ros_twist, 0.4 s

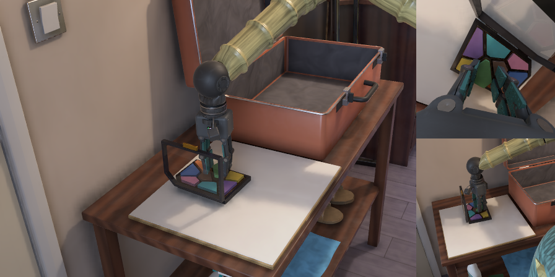R 773 -62 63, 0 0 -100, 100 -1 0, 36. Camera 407 978 748, 30 -82 -48, -95 -31 -7

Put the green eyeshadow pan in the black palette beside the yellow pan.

twist: {linear: {x: 0.000, y: -0.001, z: -0.006}, angular: {x: 0.00, y: 0.00, z: 0.00}}
gripper: {position: 0.031}
